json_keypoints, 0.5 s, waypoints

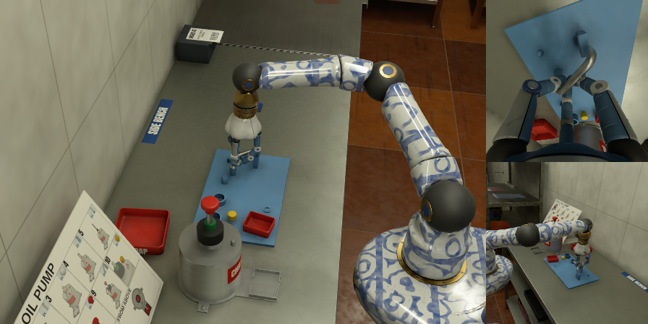R 546 -229 65, 4 4 -100, -69 72 0, 2, tips 0 -9 146, 8 4 146, -7 4 146. Base. Camera 374 1039 1159, 10 -75 -65, -99 -15 2
{"arm": {"points": [541.2, -232.9, 184.7, 553.2, -236.4, 64.9, 538.3, -220.8, 64.9], "thumb": [0.0, -9.3, 145.9], "index": [7.7, 4.0, 146.0], "middle": [-7.2, 4.0, 146.2]}, "base": [0.0, 0.0, 0.000]}

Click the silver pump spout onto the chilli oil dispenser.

{"arm": {"points": [541.6, -236.0, 182.8, 554.1, -241.2, 63.0, 538.5, -222.6, 63.0], "thumb": [0.0, -10.3, 146.8], "index": [8.0, 4.4, 146.3], "middle": [-9.2, 5.0, 147.2]}, "base": [-0.1, -0.1, 0.000]}
